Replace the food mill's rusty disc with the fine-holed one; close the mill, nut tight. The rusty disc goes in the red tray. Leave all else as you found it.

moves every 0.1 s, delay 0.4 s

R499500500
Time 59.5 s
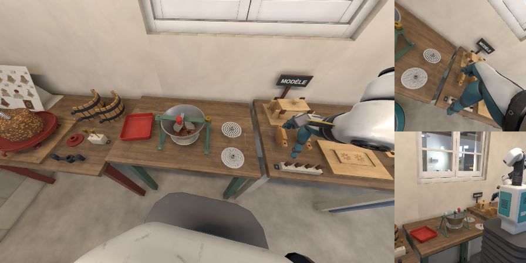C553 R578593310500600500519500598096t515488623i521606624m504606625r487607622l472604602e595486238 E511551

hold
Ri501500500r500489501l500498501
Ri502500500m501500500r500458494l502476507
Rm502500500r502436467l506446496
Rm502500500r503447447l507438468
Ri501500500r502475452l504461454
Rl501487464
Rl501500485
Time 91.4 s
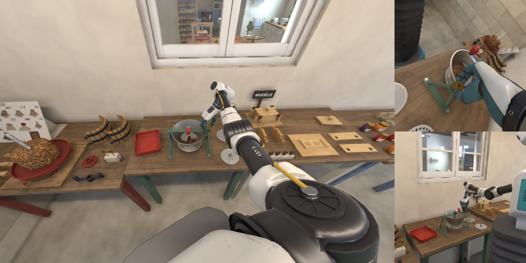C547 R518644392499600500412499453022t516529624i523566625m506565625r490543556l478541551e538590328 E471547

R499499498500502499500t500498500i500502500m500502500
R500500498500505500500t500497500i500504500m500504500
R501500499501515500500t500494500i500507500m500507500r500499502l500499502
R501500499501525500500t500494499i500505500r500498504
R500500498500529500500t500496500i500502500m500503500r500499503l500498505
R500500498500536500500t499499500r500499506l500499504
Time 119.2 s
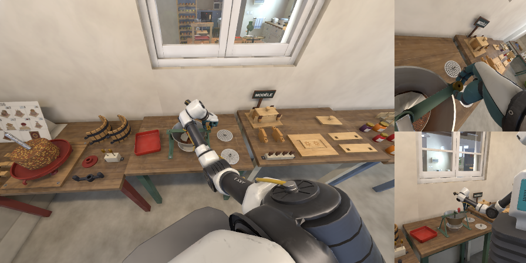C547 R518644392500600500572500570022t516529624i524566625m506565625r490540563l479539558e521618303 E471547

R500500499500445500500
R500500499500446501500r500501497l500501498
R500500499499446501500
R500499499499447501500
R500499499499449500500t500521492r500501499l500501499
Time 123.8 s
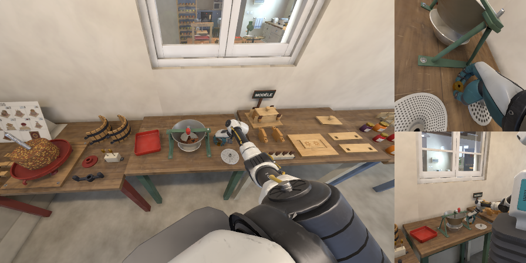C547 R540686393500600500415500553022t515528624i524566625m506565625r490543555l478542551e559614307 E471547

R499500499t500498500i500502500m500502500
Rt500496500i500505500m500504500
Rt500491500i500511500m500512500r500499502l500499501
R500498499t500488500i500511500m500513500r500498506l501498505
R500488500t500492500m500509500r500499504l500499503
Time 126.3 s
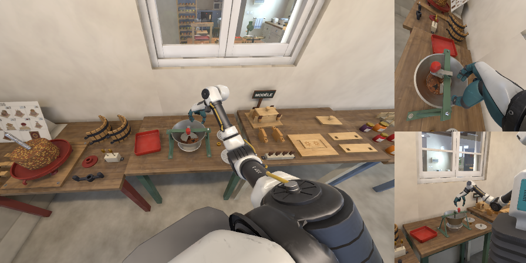C547 R499630392500600500407500537048t515515624i524578625m507578625r490540566l478539559e541611314 E471547

R497508498500502500500
hold
R499502499
R499500499
hold
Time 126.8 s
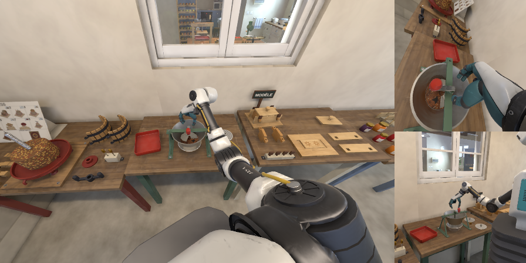C547 R488633391500600500407500536048t515515624i524578625m507578625r490540566l478539559e531612313 E471547

R500500499
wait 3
R500508499t500505500i500495500m500495500
R501516498
R501519498i500495500m500495500
R501516499t500504500i500495500m500495500
R500512499i500495500m500495500
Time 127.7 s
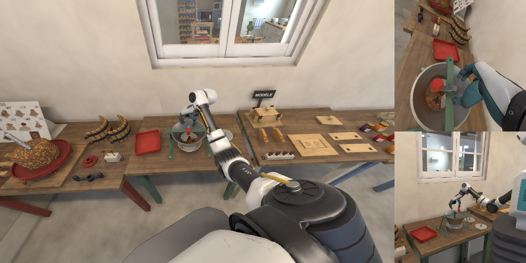C547 R487635391500600500407500537048t515515624i524578625m507578625r490540566l478539559e531612312 E471547

R499508499t500503500i500495500m500495500
R499504499t500503500i500495500m500495500
R500503499t500503500i500495500m500495500
Rt500504500i500495500m500495500
Ri500495500m500499500
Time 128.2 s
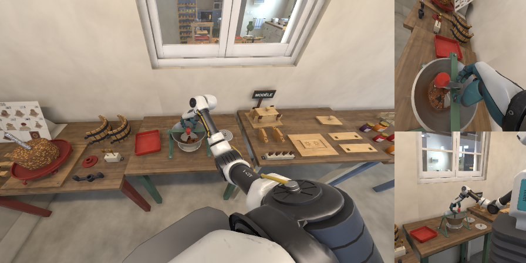C547 R488643390500600500407500537036t515521624i524572625m507571625r490540566l478539559e532614310 E471547

Rt500504500i499500500m500501500
Rt500504501i500501500
hold
Rt500505500
Rt500505499i499497499m500497499
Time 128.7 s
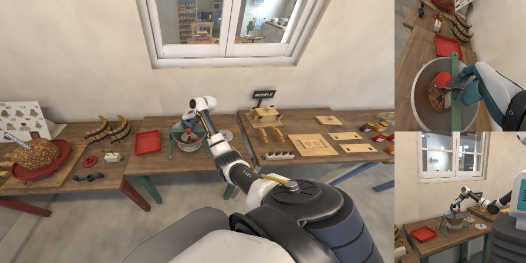C547 R488645391500600500407500537024t515526624i524564626m507565626r490540566l478539559e532614310 E471547

Rt501511497i499493498m499494498r500501498l501500498
Rt501514495i499491497m499492497r500500497
Rt501516494i499490497m499492497l501501497
Rt502519494i498490497m500491497r500500497
Rt502520493i498489497m500491497r500500497l501500498
Rm500492497l500500498
Rr500500497l500500498
Rl500500498
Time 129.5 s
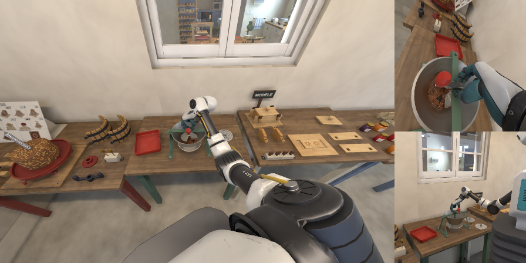C547 R488645390500600500407500537019t515530624i524564625m506564625r490540563l479540557e532615310 E471547

hold
Rr500501497l500501498
hold
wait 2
Rr499501499l500501499
hold
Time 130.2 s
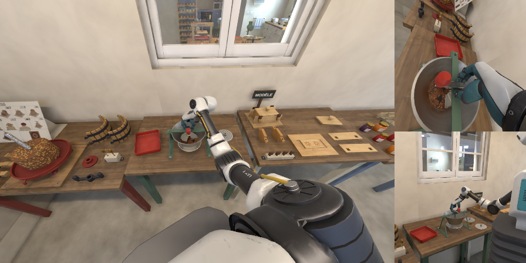C547 R488645390500600500407500537018t515531624i524564625m506564625r490540559l479540553e532615310 E471547

hold
R499490499
R500479499500501500500
R501466501501502500500t501521492i498488496m500491496r500501500
R504457503501504500500t502524491i497487495m500490495
R514452509500508500500t502524491i497483494m500486494
R522453515500512500500t502525490i497482494
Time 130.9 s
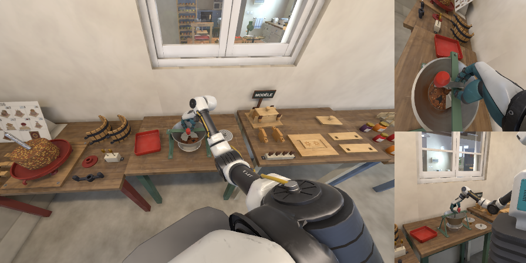C547 R488643390500600499407500537018t515531624i524564625m506564625r490542556l478542551e532614310 E471547

R531465521500515500500i497483494
R537478525500516500500
R544494526499516500500
R546507523500515500500
R548516520500514500500
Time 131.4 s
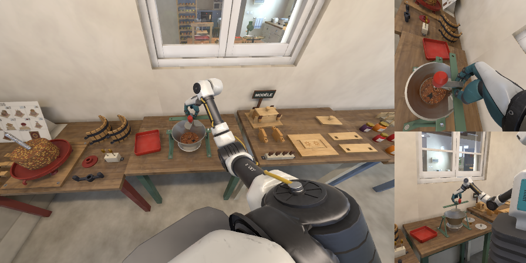C547 R493623395500600500412500548017t515532624i525564625m506564625r490543556l478542551e534608316 E471547

R548520516500512500500
R547524513500510500500t504526489
R545526511501510499500
R544529509501509499500
R542530507500508500500
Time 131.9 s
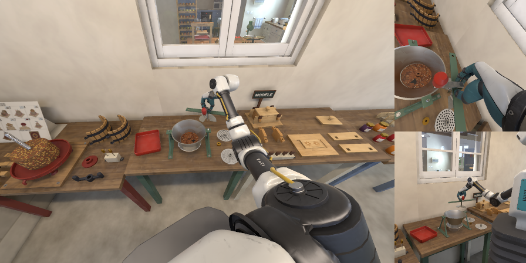C547 R519623409499600499430500572017t514532624i524564625m506564625r490543556l478542551e547603320 E471547

R538532505500508500500
R533533503501508500500
R523532499500507500500
R516528498500505500500
R508523497500504499500
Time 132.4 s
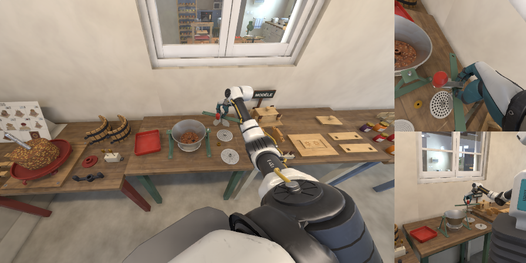C547 R543639415499600499443500582017t515532624i524564625m506564625r490543556l478542551e560602318 E471547

R504517497
R501512498500501500500
R500508499
R499503499
R499500499
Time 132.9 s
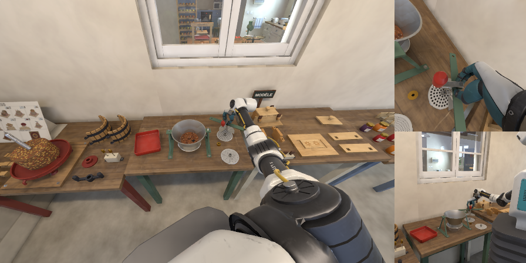C547 R552654415500600499452500588017t515532624i524564625m506564625r490543556l478542551e562604315 E471547

hold
hold
hold
R496499500
R493500500
R494501500
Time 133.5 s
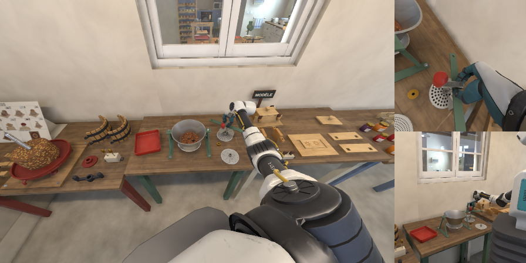C547 R553658415500600499452501588017t515532624i524564625m506564625r490543556l478542551e561604315 E471547

R497502500
R498503499
R499505499
R500507499
R500509499501500500500
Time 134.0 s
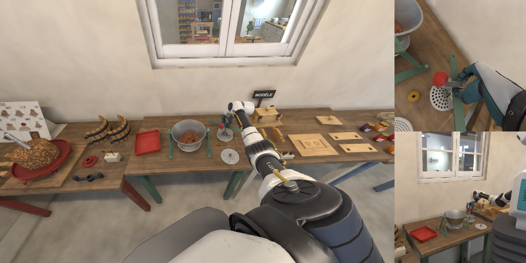C547 R551659415500600499452501588017t515532624i524564625m506564625r490543556l478542551e560604316 E471547

R500508498
R500505496502500499500
R499502495505500498500
R498500492508499498500
R498499490510499498500t504526490i497483493m500488495
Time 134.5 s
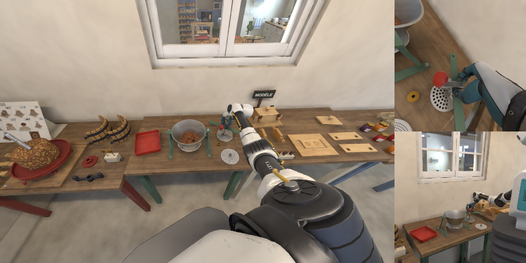C547 R551664415500600500452500588017t515532624i524564625m506564625r490543556l478542551e558604316 E471547

R498500489510499498500
R497500491509499498500
R497500493507499498500
hold
hold
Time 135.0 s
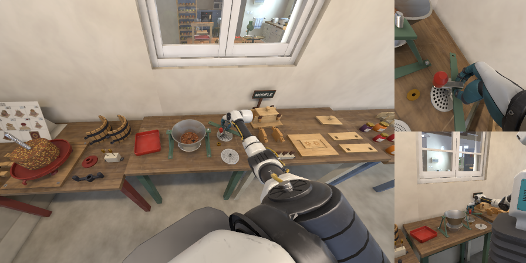C547 R551665413503599512451491587017t515532624i524564625m506564625r490543556l478542551e563611309 E471547

R499498499
hold
R499498498501500500500
hold
hold
R500500499500499500500t504521493i498487496m499491497
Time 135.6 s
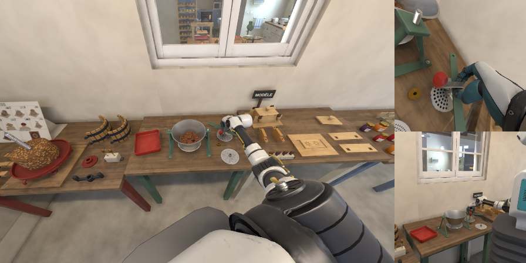C547 R550666411505598520450485585018t515531624i524563625m507564625r490543556l478542551e566615302 E471547

Rt501507498i499496499m500497499
Rt500499500i500501500m500501500
R499499499t500497500i500503500m501504500
Rt500495500i500505500m500505500
R499497499t500489500i499511500m500511500r500499502l501498502
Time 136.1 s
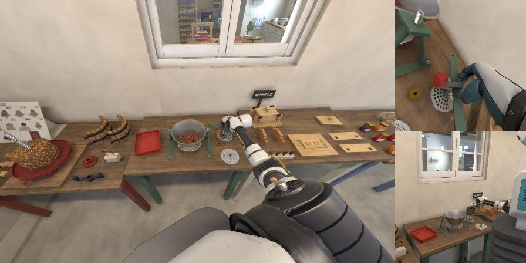C547 R550666411505598521450485585018t515531624i524563625m506564625r490543556l478542551e567615302 E471547

R499488499i499508500m500507500r500498506l501497503
R498478499t500494500r500500505l501498506
R490469497498502500500r500499503l500499504
R478465495497504501500r500500502
R464466495497503501500r500500502l500500502
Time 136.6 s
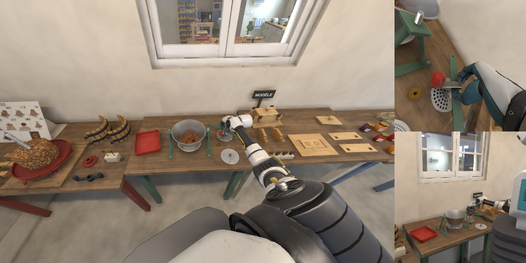C547 R550665411505598521449484585030t515525624i524570625m507570625r490542556l478541551e567615302 E471547

R454470495496501501500r500500502
R449476495496498501500r500500502
R447481494497496501500r500500502l501500502
R445487492497494500500r500500502
R445492490496492500500
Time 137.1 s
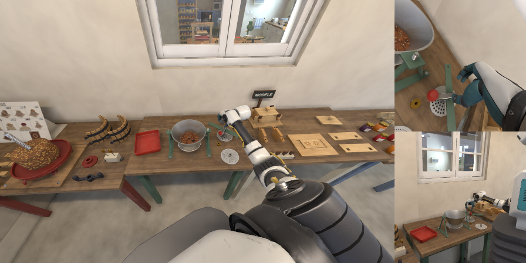C547 R541650410505598518453487587041t515519624i524575625m507574625r490541562l478539557e566614303 E471547

R446501487496491501500r500499501
R448509483496491501500
R454517478496491501500
R462520476496492500500
R472523477496495500500
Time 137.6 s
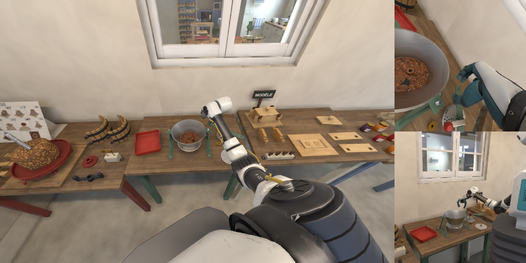C547 R514641406503599511446492584041t515519624i524575625m507574625r490541565l479539560e545617307 E471547

R479521480497498501500
R487518486497501501500
R492516490497503500500
R496512495498503500500
R498509497
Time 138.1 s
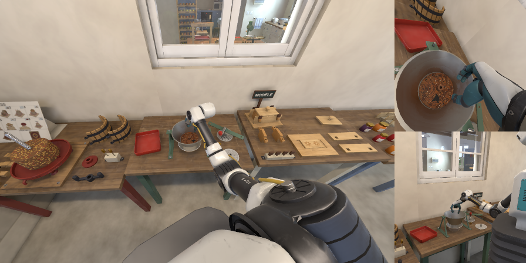C547 R492649395501600504435498576041t515519624i524575625m507574625r490540566l479539560e530621302 E471547

R500505499
hold
hold
R499500499
hold
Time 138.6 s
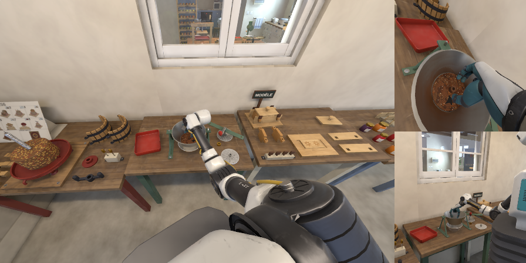C547 R488657391500600500437500577041t515519624i524575625m507574625r490540566l479539560e527623299 E471547

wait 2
R500507499t500505500i500495500m500496500
R500514499
R500516499i500495500
R499513499t500504500i500495500m500496500
R499510499i500495500m500496500
R499508499t500504500i500495500
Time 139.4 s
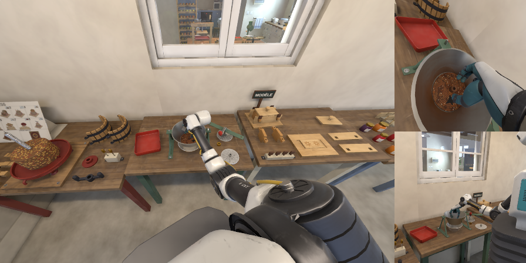C547 R488659391500600500437500577039t515519624i524574625m507573625r490540566l479539560e527623298 E471547

Rt500504500i500495500m500496500
R500502499t500504500i500495500m500496501
Rt500504500i500495500m500496501
Rt500504500i500495500m500495500
Rt500504500i500499500m500494500
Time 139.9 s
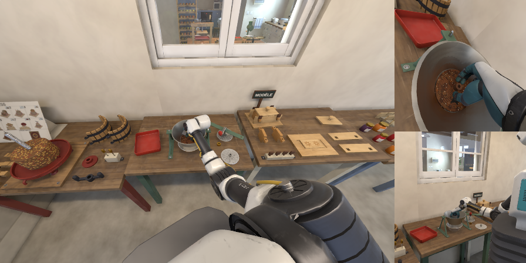C547 R488665391500600500437500577026t515526624i524565625m507567625r490540566l479539560e527623298 E471547

Rt500504500m500494500
Rt500505499i499496499m499498499
Rt501514495i499491497m499494496r500500497l500500498
R499500499t501518494i498489497m499492495
Rr500500497l501500497
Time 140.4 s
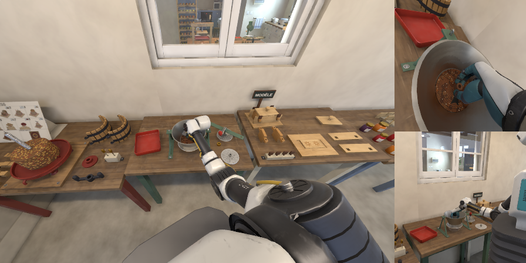C547 R488666391500600500437500577015t515531625i524560626m507561626r490540566l479539560e527624297 E471547

Rt501518494i498490497m500491496r500500497l501501497
Rr500500497
R500498499t502519493i498489496m499490496r500500497l500500498
R500490499t502520493m499490496r500500497l500500498
R499480499l500500498
R499468499t502520493r500501497l500501498
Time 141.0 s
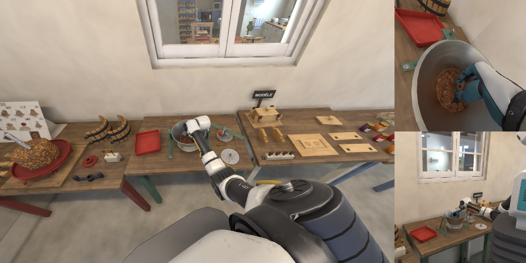C547 R488666391500600500437500577012t515532624i523558626m506560625r490540563l479539557e527624297 E471547

R499462499t502522492i498488495m500489495l500501498
R499459499t503523491i498487495
R499460499t503525490m499488494r500501499l500501499
R499465499l500501499
R500471499r499501499
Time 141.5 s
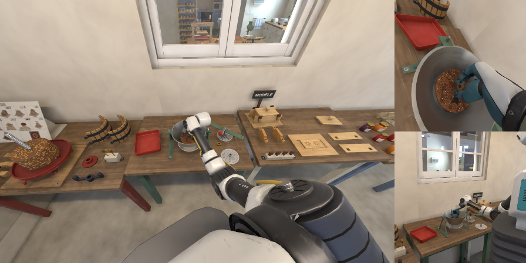C547 R488658390500600500437500577012t515533624i524558626m506560625r490540559l479540553e527623298 E471547

R500475499i497487495r499501499
R499478499
R499488499
R499495499
hold
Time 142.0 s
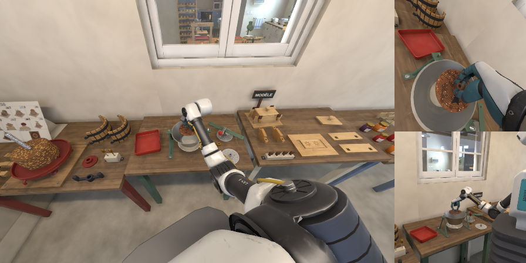C547 R488639390500600500437500578010t515533624i525558626m505559625r490542557l478541551e527620303 E471547

hold
Ri496486494r500501500 B503501504
B510505515
B520512531
B529518546
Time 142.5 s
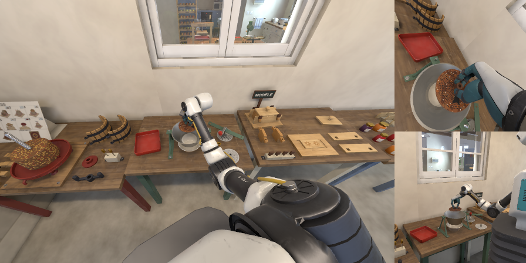C547 R488634391500600500437500577010t515533624i525558626m505559625r490542556l478542551e526618304 E471547

R495501501500500499500 B535522556
B537523560
B536523559
B533521554
R501499498t502523491m501489495 B526517543
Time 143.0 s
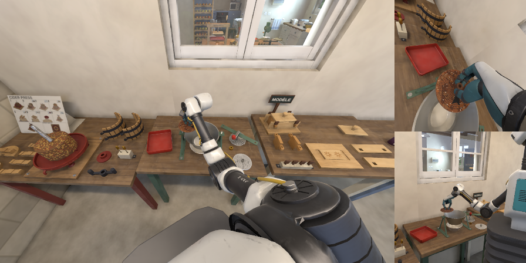C547 R487633390500600500437500577011t515533624i523558626m505559625r490543556l478542551e529618303 E471547

B517511528
B507504512
hold
hold
hold
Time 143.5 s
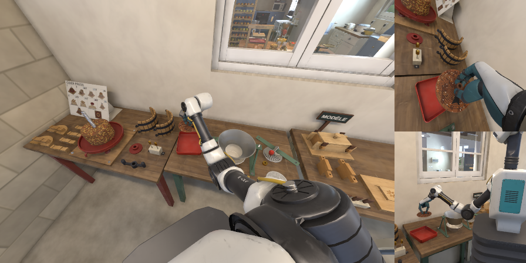C547 R488634390500600500437501577011t515533624i523558626m505559625r490543556l478542551e529618303 E471547

hold
hold
hold
hold
R500513499500499500500
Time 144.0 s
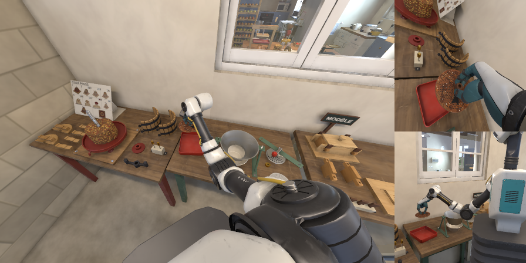C547 R488634391500600500437500578011t515533624i523558626m506559625r490543556l478542551e525618305 E471547

R501527499500498500500
R503540500500499500500
R504544502501501500500
R505547502500502500500
R505544502500503500500
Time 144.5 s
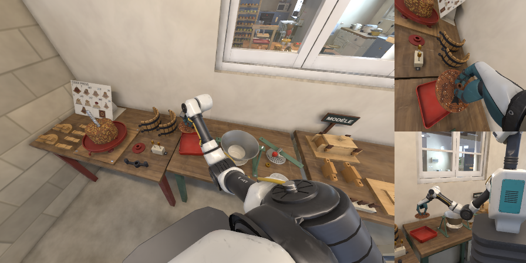C547 R488638391500600500436500577011t515533624i523558626m506559625r490543556l478542551e526619304 E471547

R504538502501504500500
R503531501501504500500
R503523500501504500500
R503517500500504500500
R502511500
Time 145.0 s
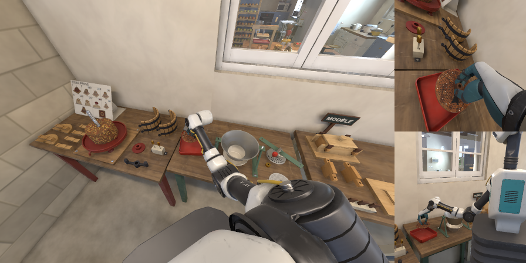C547 R491661392500600499438500579011t515533624i523558626m506559625r490543556l478542551e529622299 E471547

R501507500500502500500
R500504499
hold
hold
hold
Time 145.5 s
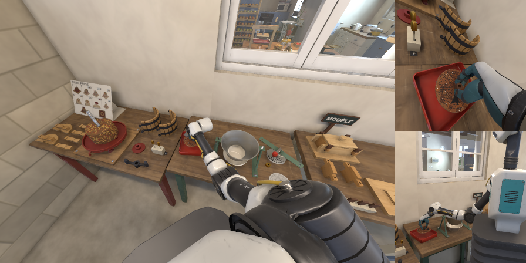C547 R492671393500600500443500582011t515533624i523558626m506559625r490543556l478542551e529624298 E471547

hold
R500510500
R500521500
R499523499
R499519499501500500500
R499514499
R500510499
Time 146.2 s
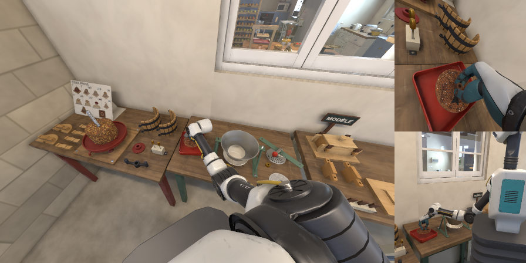C547 R492674393500600500444500583011t515533624i523558626m506559625r490543556l478542551e529624298 E471547

R500506499
R500505499
hold
hold
hold
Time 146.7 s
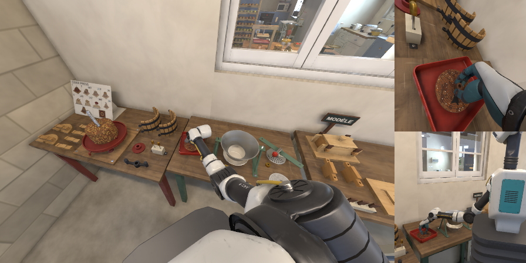C547 R492683393500600500444500583011t515533624i523558626m506559625r490543556l478542551e527623298 E471547

R499500499t501512496i499492497m500495498
Rt500499500i500499500m500499500
Rt500498500i500502500m500502500
Rt500497500i500505500m500504500
Rt500491500i500513500m500511500r500499502l500499501
